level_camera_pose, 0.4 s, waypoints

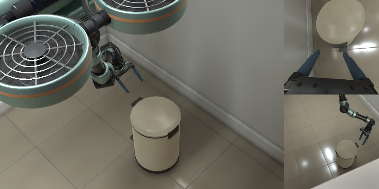R -116 1480 1335, 44 89 -13, -79 31 -54, 80. Camera 1938, -4 76 65, 100 5 0
R471870584544589487421531446080

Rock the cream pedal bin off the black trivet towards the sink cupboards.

R471889584
